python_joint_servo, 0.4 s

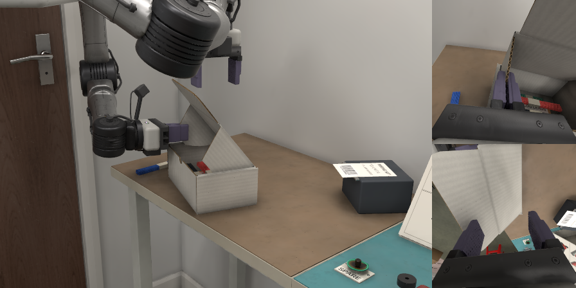R joints 60 17 -82 113 63 -100 -28, 380 9 259, 0 -1 -100, 87 50 -1, 76. L joints -4 13 -68 96 -85 -98 101, 294 78 116, 86 50 -6, 51 -86 5, 2. Torso joints 491. Base. Camera 497 -1054 480, -10 94 -32, 99 11 0
right.servo_j([1.049, 0.297, -1.424, 1.972, 1.106, -1.748, -0.495])
right.gripper.move(0.076)
left.servo_j([-0.071, 0.219, -1.184, 1.677, -1.476, -1.710, 1.757])
left.gripper.move(0.002)
torso.move(0.491)
base.move(0.000, 0.000, 0.000)

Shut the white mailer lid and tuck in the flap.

right.servo_j([0.977, 0.341, -1.484, 2.008, 1.017, -1.695, -0.483])
left.servo_j([-0.076, 0.224, -1.178, 1.690, -1.447, -1.696, 1.760])
left.gripper.move(0.000)
